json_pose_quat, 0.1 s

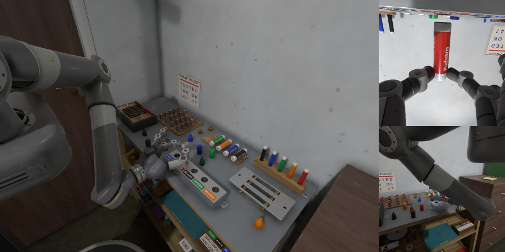R 490 -19 130, 100 4 0, -4 100 -1, 17, tips 0 -23 175, 30 100 175, 0 17 177, -30 100 175. Base. Camera 145 -430 584, 57 61 -55, 74 -67 2
{"arm": {"position": [0.490, -0.019, 0.130], "rotation": [0.708, -0.015, 0.706, 0.010], "gripper": 0.017, "thumb": [0.000, -0.023, 0.175], "index": [0.030, 0.100, 0.175], "middle": [0.000, 0.017, 0.177], "ring": [-0.030, 0.100, 0.175]}, "base": [0.000, 0.000, 0.000]}

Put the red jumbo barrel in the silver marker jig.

{"arm": {"position": [0.493, -0.020, 0.125], "rotation": [0.707, -0.015, 0.707, 0.010], "gripper": 0.002, "thumb": [0.000, -0.006, 0.168], "middle": [0.000, -0.009, 0.164]}}
